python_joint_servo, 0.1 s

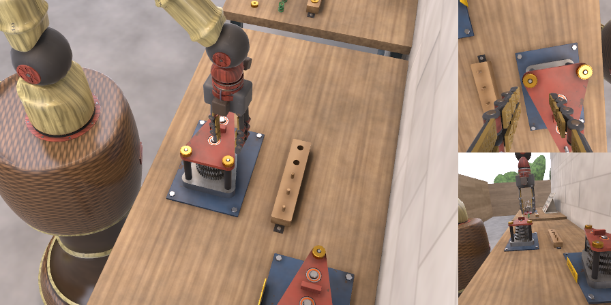R joints 19 -6 31 112 0 42 98, 433 -141 1047, 1 0 -100, -89 46 -1, 46. Torso joints 261. Camera 385 -898 2018, 4 59 -80, 100 -6 0
arm.servo_j([0.338, -0.101, 0.536, 1.956, 0.002, 0.741, 1.708])
arm.gripper.move(0.046)
torso.move(0.261)

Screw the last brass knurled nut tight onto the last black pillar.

arm.servo_j([0.211, -0.117, 0.531, 1.966, 0.003, 0.752, 1.613])
